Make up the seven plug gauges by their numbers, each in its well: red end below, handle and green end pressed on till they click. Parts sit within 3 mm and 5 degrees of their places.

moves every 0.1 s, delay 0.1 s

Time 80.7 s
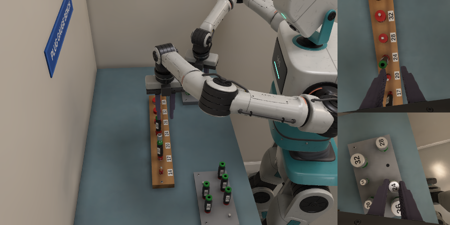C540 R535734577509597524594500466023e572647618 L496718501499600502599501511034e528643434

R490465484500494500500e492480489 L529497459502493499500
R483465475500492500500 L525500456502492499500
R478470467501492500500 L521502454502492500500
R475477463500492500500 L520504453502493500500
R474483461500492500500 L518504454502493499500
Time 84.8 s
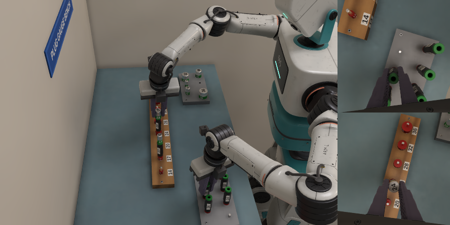C540 R487719506495596526599501516023e538646546 L525737433492599512588501547019e571655364

R500503500499499499512
R500502500
L500500500
hold
R500501500
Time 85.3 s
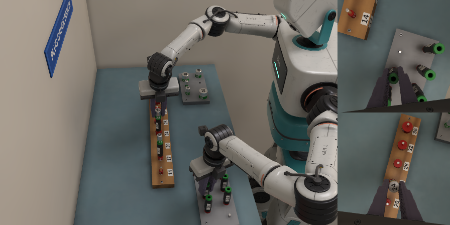C540 R487719506496597526599500517029e538646546 L525737433493599512588500547019e571655364

hold
R501499500
R501495500
R500489500 L500499500
R500483500 L500496500
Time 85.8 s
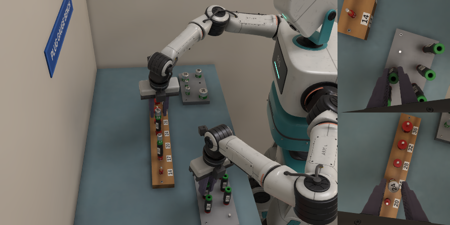C540 R488718506496597525599500517035e539646547 L525737433493599512588500547019e571655364

R501480502500499500506 L500492500
R506483515497495499500e503482526 L500487500
R512488529493491498500e504483553 L500483503
R517495539491489497500 L497482516500502500500e488489506
R520502543490487497500 L495483531500504500500e472483517
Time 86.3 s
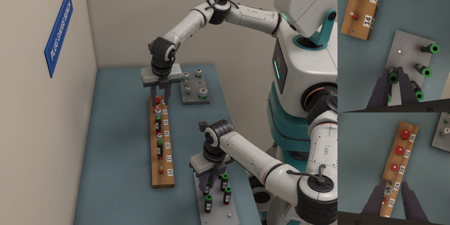C540 R490709513495598520597500524040e540638558 L525731433493599512588500547019e572653364

R521506544490486496500 L494486543500506500500e463480524
R521509544490486495500 L495489551500506500500
R521511544491486494500 L495491554500506500500
R521512544491486494500 L495493554501507500500
R522512543492486493500 L493494554501507500500e465490543
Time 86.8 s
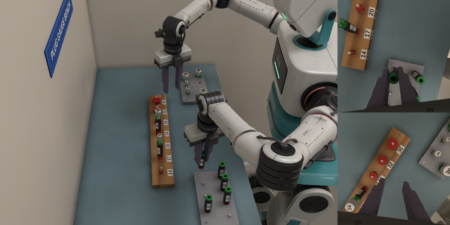C540 R501712534498600502589501546041e551642594 L523724454495599512592500539019e551644379

R522512543492486493500 L492495554501506500500e469490546
R522513544492486493500 L489497553501506501500e473493548
R522513545493486492500 L487498553501507501500
R522513544494486492500 L484499552501507501500
R522513544494486492500 L480500550500506501500
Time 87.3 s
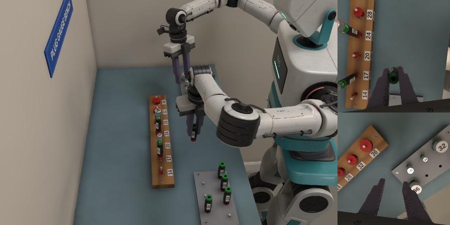C540 R514719561514598486571501571041e566651614 L518722488497599513597500525019e534640406

R522512545494486491500 L475500548500506501500
R523512545494486491500e513506509 L471501545501506500500
R523512545495486491500 L464503540501506501500
R522510544496486491500 L459504534501506501500
R519509539497488492500 L459504524501506501500
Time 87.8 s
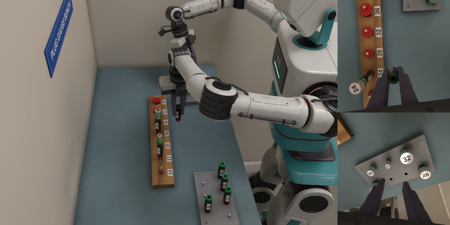C540 R527726586534592480550501587041e576656621 L504722514499599513599499514019e527645434

R515507532498490493500 L463504515500505502500
R511504522499493495500 L472503507500503502500
R507502513500496497500 L482502502500502501500
R503501506500498499500 L491501499
hold
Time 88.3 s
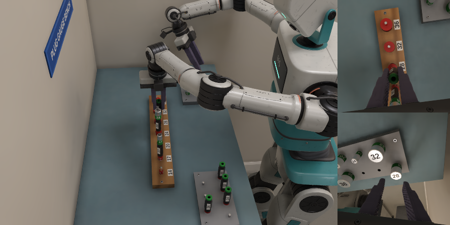C540 R535730602547587482535500594041e577659622 L488724523500599514600499506019e528652450

hold
hold
hold
R499507499 L500503501
R498514499 L500507501
R498518500 L500508501
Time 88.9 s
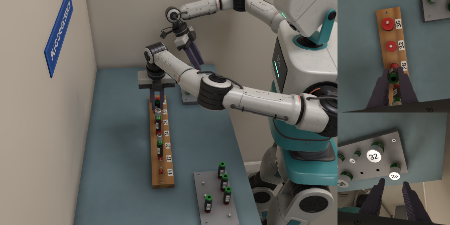C540 R535731602547587482535500594041e576659622 L487725523499599514600500505019e528652450

R499519500 L500507501
R500515500 L500507500
R500510501501500501475 L500508500
R500505501 L500509500
R500501500500500500500 L500509500
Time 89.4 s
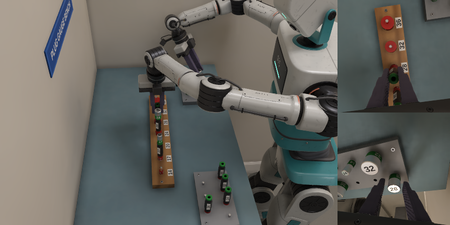C540 R534739602547587483535500594041e575662621 L487729523500599514600500505019e528654451

L500509500
L500509500
L500513499500500500500
L500515499
L500515500
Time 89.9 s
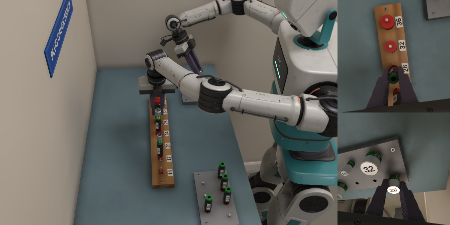C540 R534739602547587483535500594027e575662621 L487731523499599514600500505019e528656451

L500515500
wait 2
L500508500
L500502500500500500512
L500501500
R500500500
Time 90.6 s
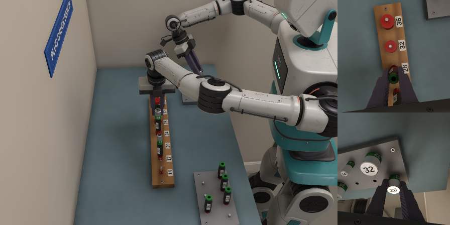C540 R534740602547587483535500594027e575662621 L487731523499599514600500505019e528656451

hold
hold
hold
R500499500 L500499500
R500496500 L500493500
R500492500 L500485500
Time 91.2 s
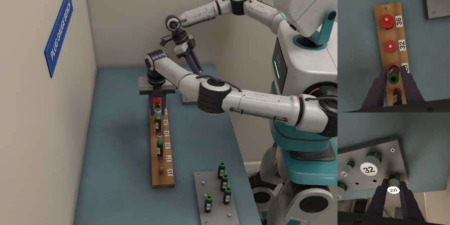C540 R534740602547587483535500594027e575662621 L487731523499599514600500505031e528656451

R500488500 L500475500
R499484498500501500500 L503469499500500500503
R494481489500504500500 L516472492499497500500
R488481478500507500500e491491494 L529477485498495499500e501475471
R482480467500509500500e486490491 L536482476498494499500
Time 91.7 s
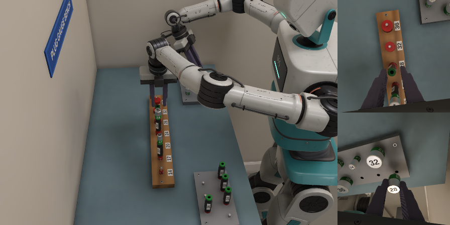C540 R533733600546587481537500593027e575660621 L490718522498599513600501507031e528648447

R478479461500511500500 L538488468498493499500
R477480458500512500500 L538494462498492499500
R477481457499512500500 L535498458497492498500
R476483457499512500500 L532503456497493498500
R475485457500512500500 L531506455497493498500
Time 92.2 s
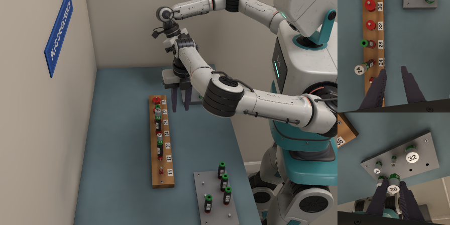C540 R521722579542587472555500583027e566656615 L509712504497600509598501521034e530637425

R475486456500512500500e481492481 L529509454497493498500
R476486457500512500500 L528510454497493498500
R476488457500512501500 L528511454498493498500
R475489456499512501500 L528512454498492498500e520500461
R474491456499512500500 L527513454497492498500e521502464
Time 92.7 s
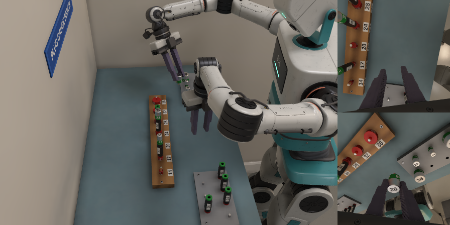C540 R507714555534587464573499568027e555653604 L525717478498600505594500534034e537636401

R474493456500511500500 L527512457497493498500
R475495456500511501500 L525510463497494499500
R476496458500512501500 L521508469498495499500
R479499464500510501500 L515505479498497499500
R482501471499508501500 L509503488499498499500
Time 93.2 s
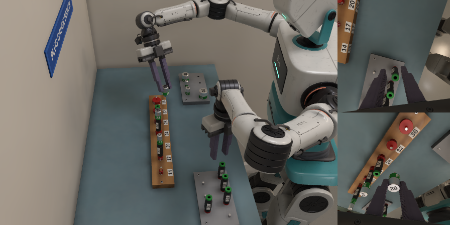C540 R493710530525587457587499550027e545652589 L539723456499600501589500545034e549639382

R488501480499506500500 L504501495
R493501488500503500500
hold
hold
hold
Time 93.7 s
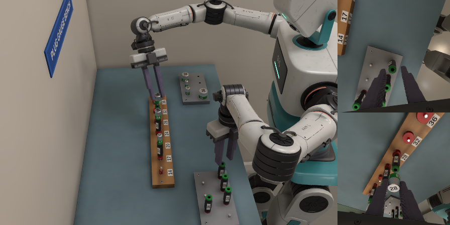C540 R487711520521587455591500542027e542653581 L541723453500600501588500547034e552640380

hold
R499503500 L499510500
R499507500 L497521500
R499508501 L498526500
R500507501 L500525500e494508503
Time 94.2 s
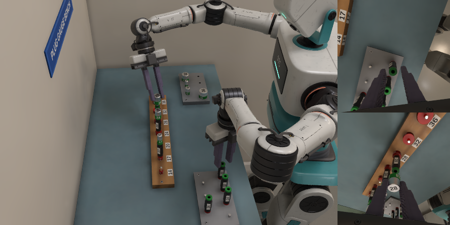C540 R487713520521587455591500542027e542654581 L541728453500600500588500547034e550643380

R500509501500501500500 L500520500
R500513501 L499513500500500500475
R500517501 L499506500
R500521501 L499502500
R500525502
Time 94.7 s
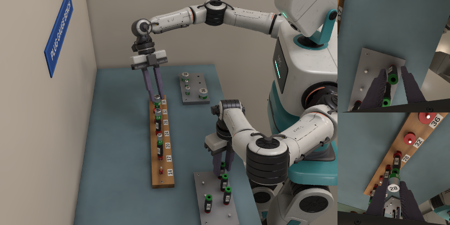C540 R487713520520586452591502542027e542655582 L541737453500600500588500547031e548646382

R500528503e499507499
R501531503e498508498
R503525501e498507498
R503526501
hold
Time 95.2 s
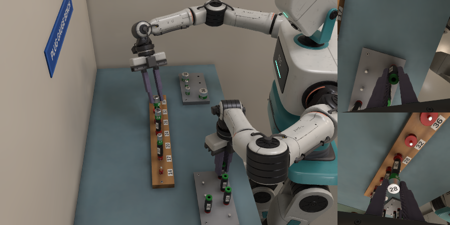C540 R486715520519586452591503541027e542655581 L541737453499600500588501547019e548646382

hold
hold
R503513501
R503502501
R502496500
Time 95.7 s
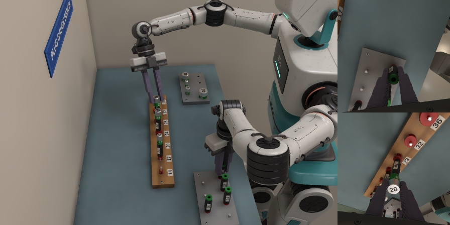C540 R486715520520586453591502541027e542655582 L541737453499600500588500547019e548646382

R501491499
R501488499
R500490500
R500494501
hold
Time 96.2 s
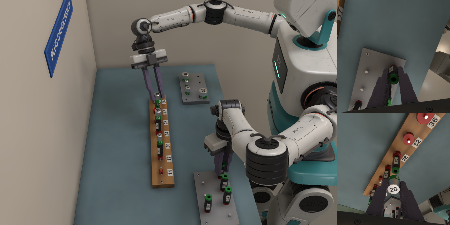C540 R487712520520587455591500541027e542653581 L541737453500600500588500547019e548646382

hold
hold
R500500500502500501500
R500500500504500502500
R500500500507500503500
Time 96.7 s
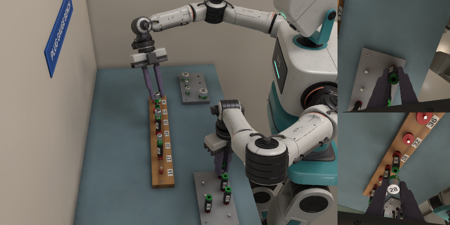C540 R487711520520588456591500542027e542652581 L541737453500600500588500547019e548646382

R499500501508500504500
R499500500506500503500
R500500501504500502500
hold
hold
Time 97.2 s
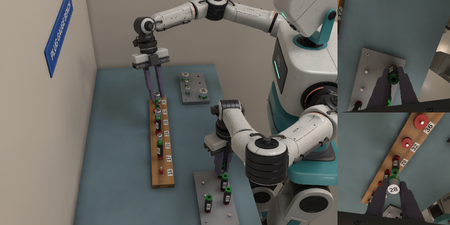C540 R487711521515593466591500542027e542648580 L541737453500600500588500547019e548646382

hold
R500502500
R500505500
R500506500
R500505500
hold
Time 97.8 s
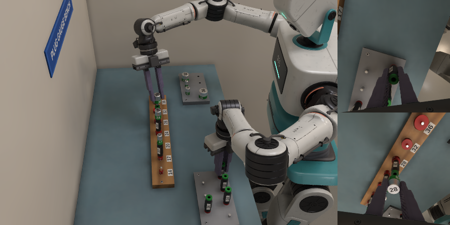C540 R487713521515593466591500542027e542649581 L541737453500600500588500547019e548646382

hold
hold
R500500500
R500502500
R500503500
R500504500
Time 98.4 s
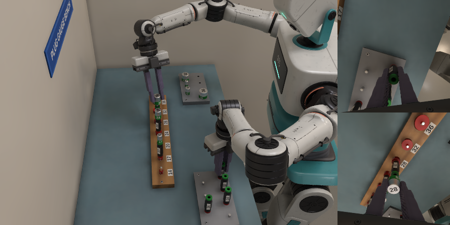C540 R487714521515593466591500542027e542650581 L541737453500600500588500547019e548646382

R500504500
R500504500
R500503500
R500503500
R500503500
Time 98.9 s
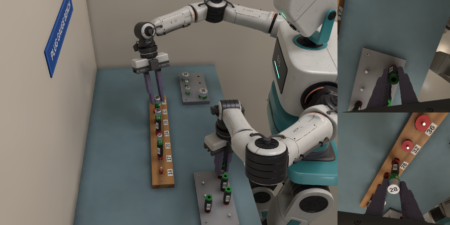C540 R487716521515593466591500542027e542651581 L541737453500600500588500547019e548646382

R500503500
R500503500
R500504500
hold
hold
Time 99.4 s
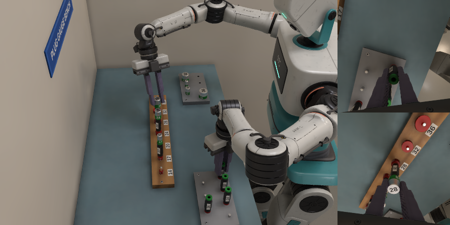C540 R487718521515593466591500542027e542651581 L541737453500600500588500547019e548646382

R500503499
R500503500
hold
R500504500
R501504499
hold
R499503499
R499504499500500499500
hold
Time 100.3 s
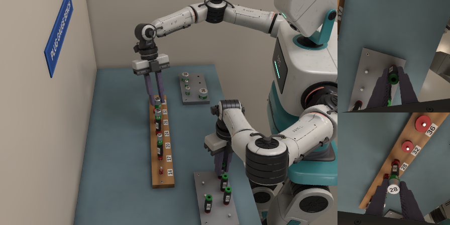C540 R487718521515593467591500542027e542651581 L541737453500600500588500547019e548646382

R499503500
hold
R500504501
R501504502
hold
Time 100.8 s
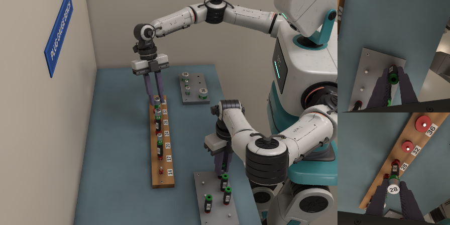C540 R487718521515593467591500542027e542651580 L541737453500600500588500547019e548646382

R501503501
R502503501
hold
R502504500
hold
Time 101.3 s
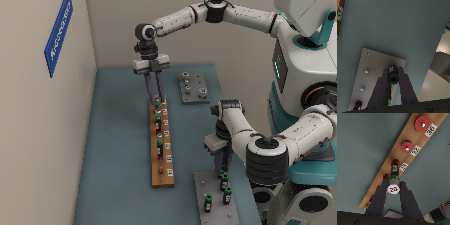C540 R487718521515593466591501541027e542651581 L541737453500600500588500547019e548646382

R501504500
R501504499
R502504498
R501504498
R500504498
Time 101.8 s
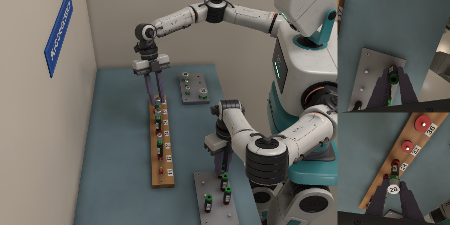C540 R487718521514593467591501541027e542651581 L541737453500600500588500547019e548646382

R500503497
hold
R499504497
R498504498
hold
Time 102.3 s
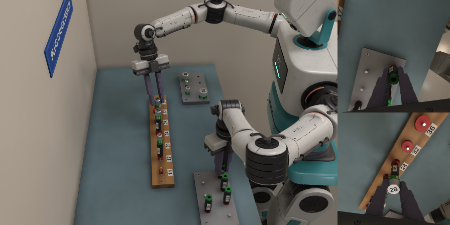C540 R487718521515593467591500541027e542651580 L541737453500600500588500547019e548646382

R499503499
R499503500
R499503501
R499503502
R500504502
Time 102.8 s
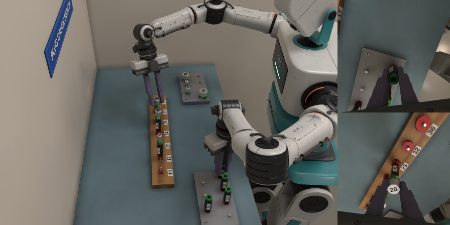C540 R486718521516593467591500542027e541652579 L541737453500600500588500547019e548646382

R501503502
hold
R500504502
R501504503
R501503502
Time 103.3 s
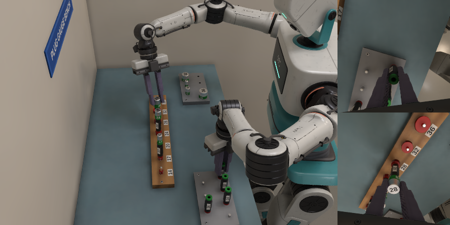C540 R487718521515593466591500542027e542652581 L541737453500600500588500547019e548646382

R502503501
R502504500
hold
R502504500
hold
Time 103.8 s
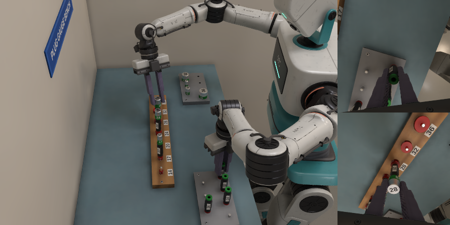C540 R487718522515593466591501542027e542652582 L541737453500600500588500547019e548646382

R502503500
R502504499
R502504498
R503504498
R503504498
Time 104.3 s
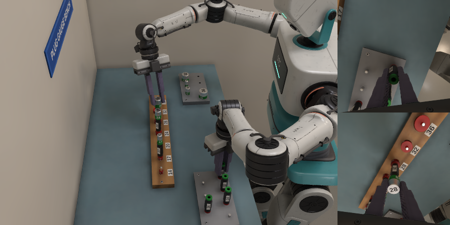C540 R487718521514593467591501541027e542651582 L541737453500600500588500547019e548646382

R502504497
hold
R501503497
R501503497
R500504496
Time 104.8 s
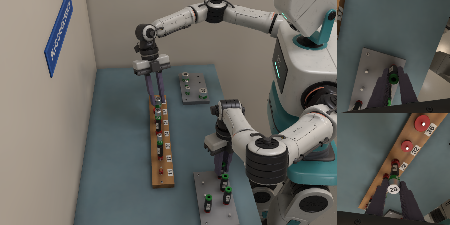C540 R487718521514593468591500541027e542651581 L541737453500600500588500547019e548646382

hold
R500503497
R499503497
R498503497
hold
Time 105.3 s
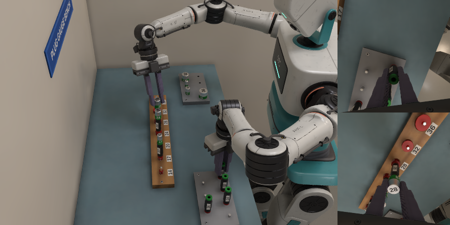C540 R487718520515593468591500541027e542651580 L541737453500600500588500547019e548646382

R499504498
R498504499
R498503500
R498503500
R498503501
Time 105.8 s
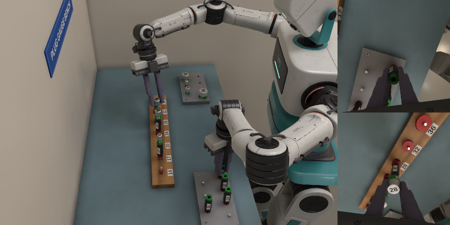C540 R486718520516593467591499542027e541652579 L541737453500600500588500547019e548646382

R498503501
R498503502
hold
R499503502
R499503503
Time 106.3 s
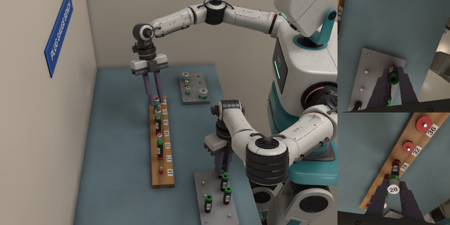C540 R486718521516593467591500542027e541652579 L541737453500600500588500547019e548646382

R499503503
R500504502
R501504501
R501503502
hold
